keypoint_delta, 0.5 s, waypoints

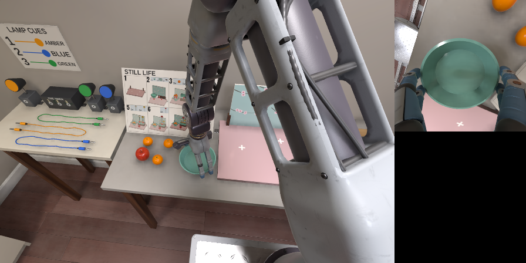R 3 634 395, 0 100 0, -41 0 91, 126, tips 18 -79 144, 18 80 144, -18 78 145, -18 -79 144. Base. Camera 703, 0 77 64, 100 0 0

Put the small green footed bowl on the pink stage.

R515472507502499505499499494t500515505i500475507m500475507r500526507
